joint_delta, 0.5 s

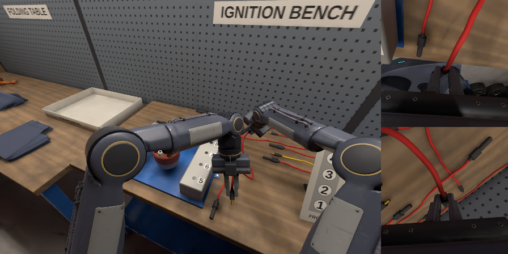R joints 13 36 22 72 -51 48 -105, 674 -293 951, 55 -11 -83, 69 61 38, 13. L joints -36 48 14 70 1 91 41, 341 -132 963, -45 -10 -89, -15 -97 19, 14. Torso joints 405. Base. Camera 60 -1 1433, 80 1 -60, 1 -100 0

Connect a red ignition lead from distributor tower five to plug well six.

R475433504573586519701487 L543397498545419460363486 B500500500
